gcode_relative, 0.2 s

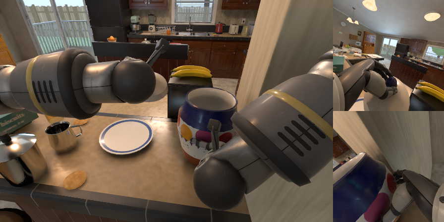R 469 -64 1216, 83 38 -41, 31 -92 -24, 81, tips 12 -22 97, 17 103 96, 3 98 100, -10 95 99, -24 92 83. L 570 136 1360, 83 -28 -49, -43 -87 -23, 22, tips 13 -21 104, 19 -55 105, 4 -55 105, -8 -36 47, -18 -35 43. Camera 127 13 1525, 83 12 -55, 15 -99 0

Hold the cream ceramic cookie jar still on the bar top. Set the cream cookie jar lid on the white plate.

T2 G91 G1 X-1.7 Y30.7 Z-39.4 A-1.1 B2.0 C0.9 S7.4
